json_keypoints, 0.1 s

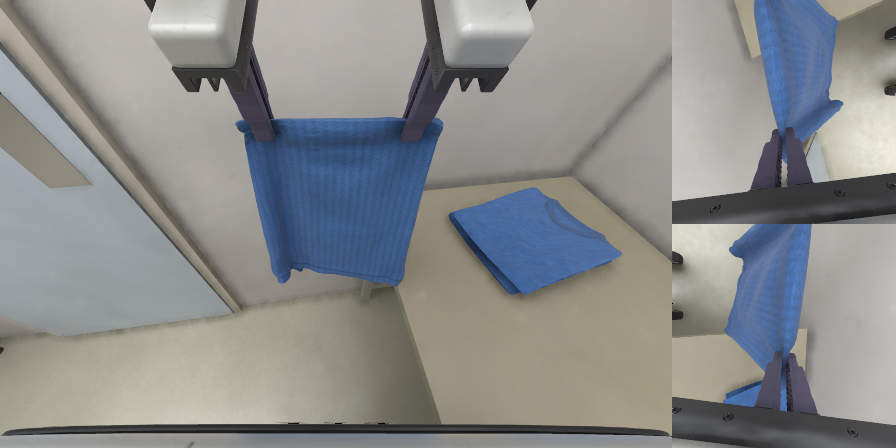R 457 -102 1200, 37 0 -93, 93 0 37, 8. L 457 94 1201, 37 0 -93, -93 0 -37, 7. Base. Head 0 50. Camera 149 -2 1369, 64 0 -77, 0 -100 0
{"right": {"points": [411.8, -102.0, 1311.6, 444.0, -101.5, 1195.2, 469.6, -101.6, 1205.5]}, "left": {"points": [411.9, 93.0, 1311.8, 444.0, 93.6, 1195.4, 469.5, 93.6, 1205.6]}, "base": [0.0, 0.0, 0.000], "head": [0.001, 0.874]}

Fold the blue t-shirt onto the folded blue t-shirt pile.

{"right": {"points": [410.4, -99.8, 1312.4, 444.5, -99.6, 1196.7, 467.1, -99.5, 1205.9]}, "left": {"points": [409.8, 95.2, 1312.8, 443.1, 95.6, 1196.8, 466.4, 95.6, 1206.2]}, "base": [0.7, 0.0, 0.083]}
